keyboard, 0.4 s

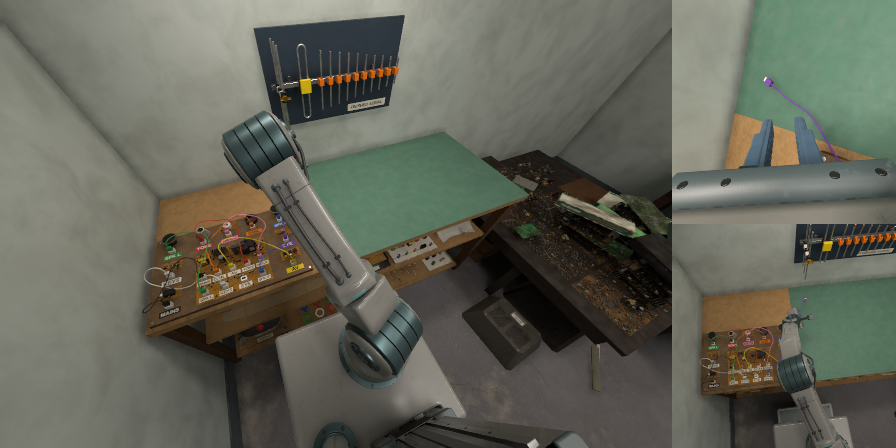R -174 612 710, 7 73 68, 56 53 -63, 23. Base. Camera 744, 0 78 62, 100 0 0

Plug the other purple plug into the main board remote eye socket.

> d1 f10 w41 i2 q11 l12
